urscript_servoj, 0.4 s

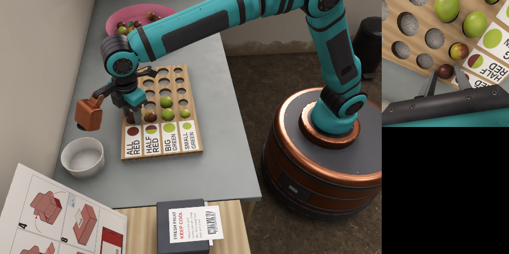R joints -19 28 76 0 76 -29, 876 283 35, 0 0 -100, -74 67 0, 43. Camera 703 902 721, -1 -64 -77, -100 1 0
servoj([-0.3346, 0.4802, 1.3223, -0.0013, 1.3335, -0.5053])
rq_move(155)

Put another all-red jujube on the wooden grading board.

servoj([-0.2970, 0.4453, 1.2971, -0.0017, 1.3951, -0.5257])
